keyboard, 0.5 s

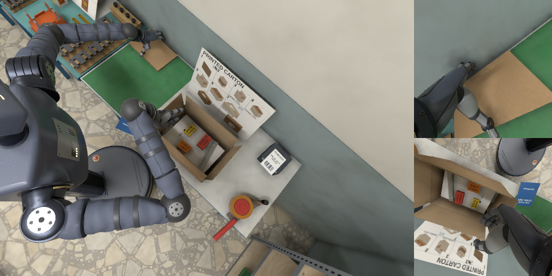R -11 808 327, 78 38 49, -32 93 -20, 42, tips 15 18 124, 21 75 125, 4 75 125, -12 76 122, -28 78 109. L -167 1098 831, 1 100 -1, -69 0 -72, 96, tips 15 36 106, 21 -130 107, 4 -131 108, -12 -131 104, -30 -124 84. Base. Camera 1969, 12 95 28, 99 -13 0

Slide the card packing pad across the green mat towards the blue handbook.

L> a1 f20 w1
